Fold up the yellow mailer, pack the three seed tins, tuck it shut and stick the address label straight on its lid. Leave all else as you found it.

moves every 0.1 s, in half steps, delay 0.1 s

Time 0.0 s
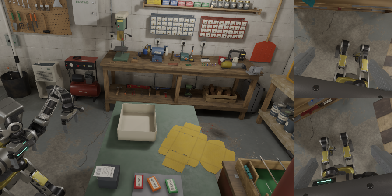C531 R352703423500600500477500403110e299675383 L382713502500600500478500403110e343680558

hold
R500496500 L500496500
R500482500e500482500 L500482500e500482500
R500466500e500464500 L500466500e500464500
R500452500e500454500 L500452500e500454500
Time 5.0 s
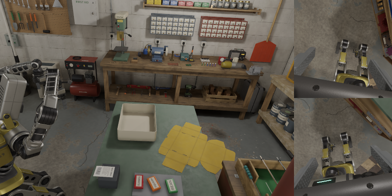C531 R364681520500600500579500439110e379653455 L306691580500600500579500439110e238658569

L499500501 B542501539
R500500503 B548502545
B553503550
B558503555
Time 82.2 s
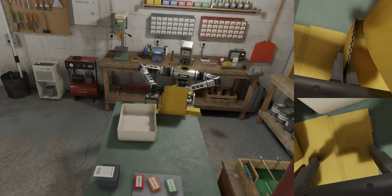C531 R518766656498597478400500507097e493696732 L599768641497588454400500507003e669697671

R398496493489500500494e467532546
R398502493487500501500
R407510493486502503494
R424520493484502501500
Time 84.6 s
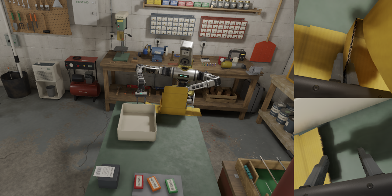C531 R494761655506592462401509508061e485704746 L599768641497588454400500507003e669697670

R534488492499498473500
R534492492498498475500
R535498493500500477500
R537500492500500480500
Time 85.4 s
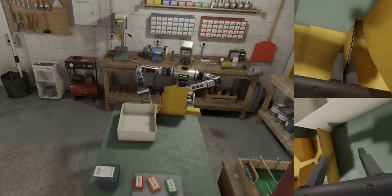C531 R508755654529587460406535507062e485704747 L599768641497588454400500507003e669697670

R543490492
R548472492
R554468492
R560470492
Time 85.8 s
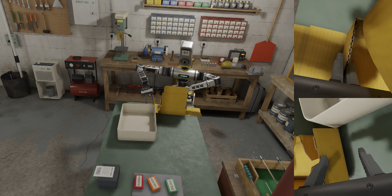C531 R518751653529587460406534507062e486701744 L599768641497588454400500507003e669697670

R564480491
R567488491
R564500491e514480478
R562510492
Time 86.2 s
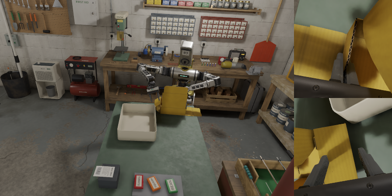C531 R531747652528587460406534507060e488697740 L599768641497588454400500507003e669697670

R562518492
R577526490
R555526488500498500500
R538526491499500499500
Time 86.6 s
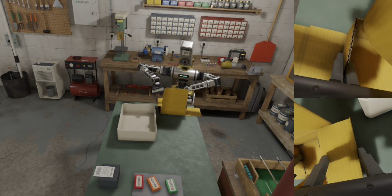C531 R542748651527587459406533507063e491695735 L599768641497588453400500507003e669697670

R533532491497500497500
R521528490
R511530492499500499500
R504534493
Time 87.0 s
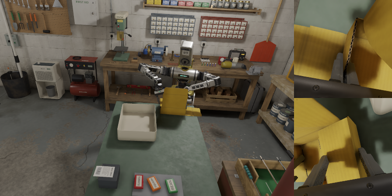C531 R547752650528586457406534507063e492696733 L599768641497588453400500507003e669697670

R501538496503500500500
R497538494501500504500e506498492
R493536490500500514500e513490485
R487536487498502524500
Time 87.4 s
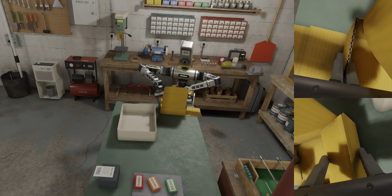C531 R547758650524587457405529507062e494696731 L599768641497588453400500507003e669697670

R480534486498502530500
R475530488495502532500
R473526487494502531500
R478522488497500528500
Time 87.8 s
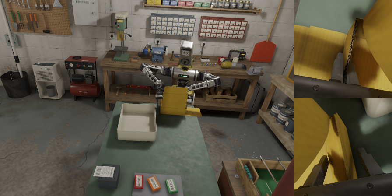C531 R543763648506589454401510507063e497694727 L599768641497588453400500507003e669697671

R483522491500500517500
R490522496
hold
R492516497
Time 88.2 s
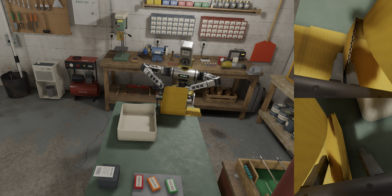C531 R542765647497588453400501507063e499692725 L599768641497588453400500507003e669697670

hold
hold
R493510496501500501460 L497534494506500500490
R493506496500500500460
R492504494500502500460
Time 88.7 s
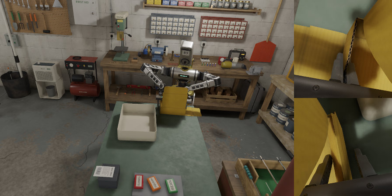C531 R542765647497589454400500506023e500692724 L599768641497588453400500507003e669697670

R490506496499502501477
R500510494
R501516496
R501520496
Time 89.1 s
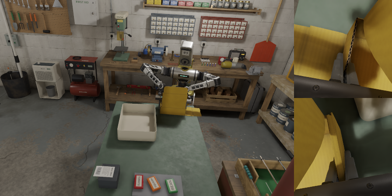C531 R540765647496588454400500507009e499693725 L599768641497588453400500507003e669697670

R501526496
hold
hold
hold
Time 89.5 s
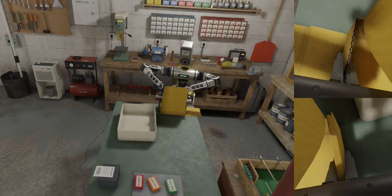C531 R540765647496588453400500507008e499693725 L599768641497588453400500507002e669697670

R501534496500500500508 L500534494504502499508
R501540496
R501544496501500499508
R501546496
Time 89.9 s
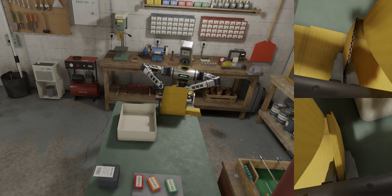C531 R540766647496588453400500507010e499693724 L599768641497588453400500507003e669697670

R501548496
R501548496
R501548496499500499500
hold
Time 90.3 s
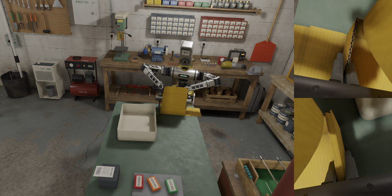C531 R540767647496589454400500507010e499693724 L599768641497588453400500507003e669697670

hold
hold
hold
R500536494499500499490 L501534496506500500490
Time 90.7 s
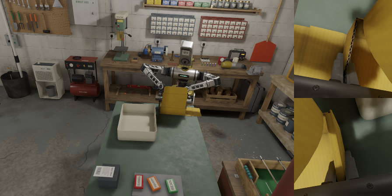C531 R540767647496589454400500507010e499693724 L599768641497588453400500507003e669697670

R501528496
R503524494
R503520494
hold
R503518494
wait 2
R503524494497500500508 L501534496504500499508
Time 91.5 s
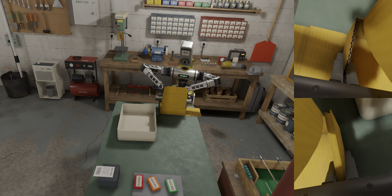C531 R540767648496589454400500508009e499693724 L599768641497588453400500507003e669697670

R503530494
R502534493e503508492
R502540493
R502546493
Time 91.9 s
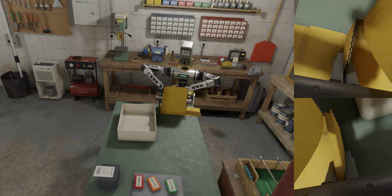C531 R540767647496589454400500508009e499693724 L599768641497588453400500507003e668697670

R501550496e497528491
R501550496499500499508e496528493
Re497526491
hold
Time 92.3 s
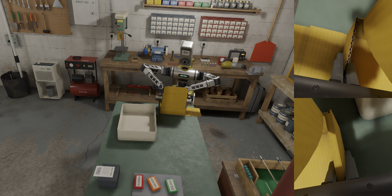C531 R540767648496589454400500508010e499694724 L599768641497588453400500507003e668697670

hold
hold
hold
L499506493501500499500
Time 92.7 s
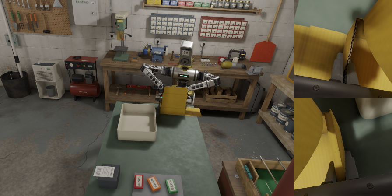C531 R540767648496589454400500508010e499694724 L599768641497588453400500507003e668697670

hold
hold
R502548493
L499504496
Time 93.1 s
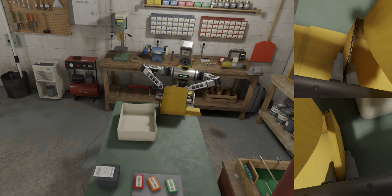C531 R540767648496589455400500508010e499694724 L599768641497588453400500507003e668697670

hold
hold
hold
R502542493497500500505 L499504496500500500540
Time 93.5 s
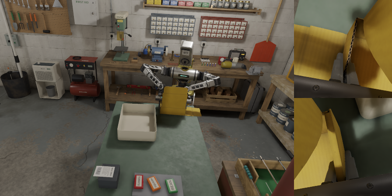C531 R540767648496589455400500508010e499694724 L599768641497588453400500507003e668697670

R502536493 L499504496501500499540
R502534493 L500498503506502500540
L503488514508502500540
L502454525508500500540
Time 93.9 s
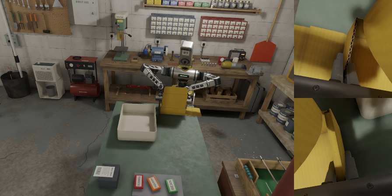C531 R541767648497589455400500506009e499694724 L599766643497590456400500508020e670696671

L504422533508498500540
L508412543513500499519
L515420553516500499500
L523446572520500497500
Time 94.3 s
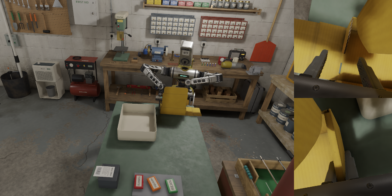C531 R541767648497589455400500506009e499694724 L601750651497592462400500507062e673689673

L534474590525498498500
L541494600528500498500e538488516
L542508595528500498500
L534544570528500498500
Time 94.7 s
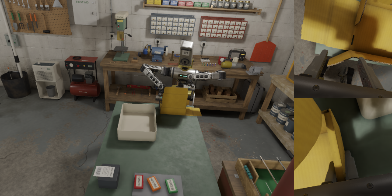C531 R541767648497589455400500507009e499694724 L610745673498598480400500507062e682685677

L525582537531498498500
L517594512527498499500
L514584497518500499500
L526560481510500499500
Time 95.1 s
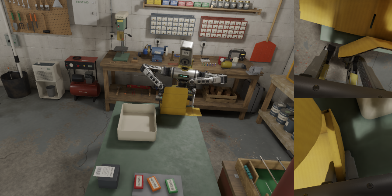C531 R541767648497589455400500507009e499694724 L614761678500600498400500507062e685695674

L540536467e537516509
L540516453e538508513
L532506441
L515502432
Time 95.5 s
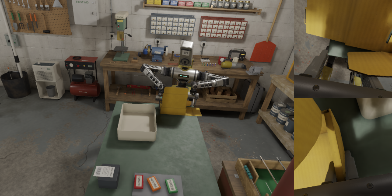C531 R541767648497589455400500507009e499694724 L622766669500600500400500507062e693699676

L498502432
L480502436
L466502441
L451502453
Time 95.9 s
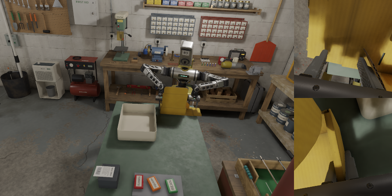C531 R541767648497589455400500507009e499694724 L619766657500600500400500507062e688700674

L443504467
L438504485
L438502499e441496488
L442502512e448492492
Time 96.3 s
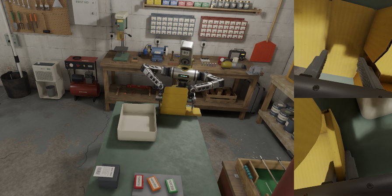C531 R541767648497589455400500507009e499694724 L608766653500600500400500507062e678701671

L450502520
L466504525
L476504524
L484504518
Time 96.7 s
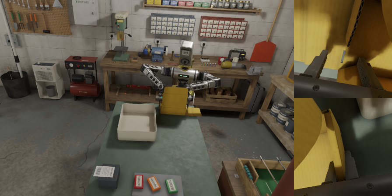C531 R541767648497589455400500507009e499694724 L599766658500600499400500507062e669700670

L490504510
L500504497
L507502485
L520502472
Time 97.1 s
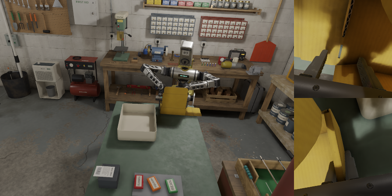C531 R541767648497589455400500507009e499694724 L598766659500600499400500507062e668700670

L533504462
L549504464
L561502474
L575498488497500500500
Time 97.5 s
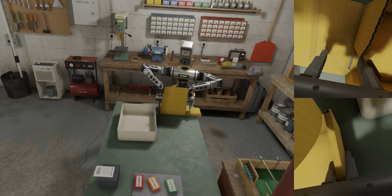C531 R541767648497589455400500507009e499694724 L608766653500600500400500506062e677701671

L586494497494500500500e584490527
L595494489484500501500e591488537
L599498473475500500500
L602500465470500501500
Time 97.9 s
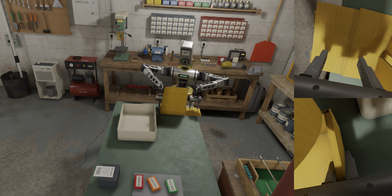C531 R541767648497589455400500507009e499694724 L625764651499600490400499507062e691699675

L604502463470500501500
L597506465470500501500
L584516472472500500500
L550526482482500498500
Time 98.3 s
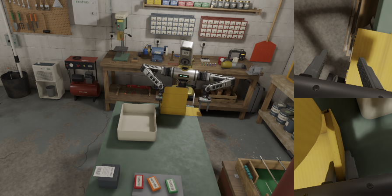C531 R541767648497589455400500507009e499694724 L647765644497595468400499507062e712703687

L520534492493500498500
L503524494
L500510497500500500500
hold
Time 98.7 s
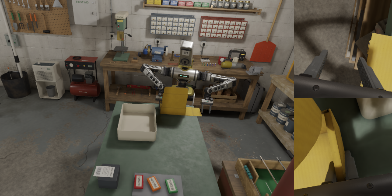C531 R541767648497589455400500507009e499694724 L651769643498593462400500507062e717706692

hold
R499534493496502499504 L493518498501498513500
L489528500501498521500
L484520501501500516500
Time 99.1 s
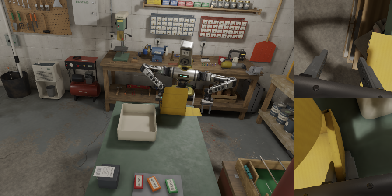C531 R541767648497589455400500507009e499694724 L650772644491592463400492506062e719709694

L479502498
L483492497501500501500e493486493
L489486497
L489480497
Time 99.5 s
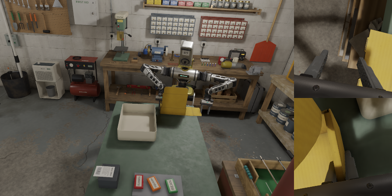C531 R541767647497589455400500507009e499694724 L648771644489592463401490506061e719707694

L489476497
L489474497
L486472497
L483470497501502504500
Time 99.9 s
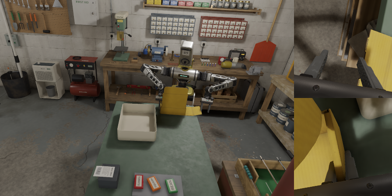C531 R541767647497589455400500507009e499694724 L647765644488592463401490506061e719706694

L482472498500500508500
L479474498500500511500
L473478498501502516500
L470482498501502518500
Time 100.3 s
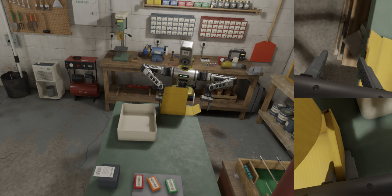C531 R541767647497589455400500507009e499694724 L644759644481591463402482506061e719705695

L467488498503500520500
L466492499504500521500
L467496498503502520500
L466500497
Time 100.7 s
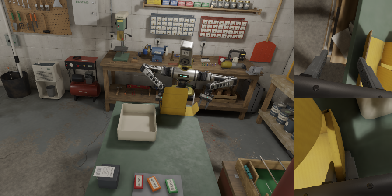C531 R541767647497589455400500507009e499694724 L638756645468588464406468506062e720706696

L465502498501500504500
L463502499
L463498499500500500500
L456486498
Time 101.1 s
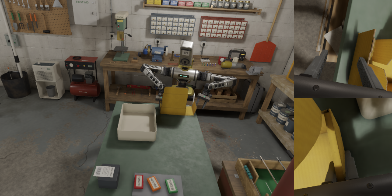C531 R541767647497589455400500507009e499694724 L631755645466587464406466506062e716705691

L451472498e465470473
L443466499
L438470499
L434480500
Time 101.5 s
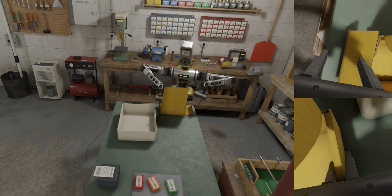C531 R541767647497589455400500507009e499694724 L621750646466587464406466506062e710700687

L431490500
L432500499
L435510499
L432516499
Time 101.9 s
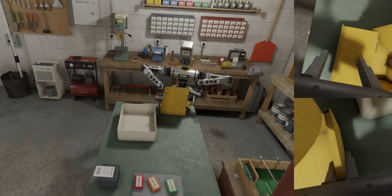C531 R541767647497589455400500507009e499694724 L606747647466587464406466506062e695695678

R500534494 L439522498e447494477
L452522496500500500500
L463520494497500500500
L476518493497500500500
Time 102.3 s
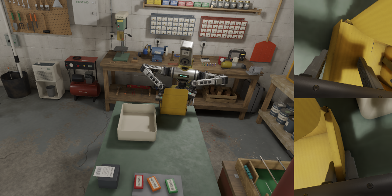C531 R541767647497589455400500507009e499694724 L596751647466587463406466506062e685695674

L485516493497498500500
L492520494
L496524496
L499528496500500497500
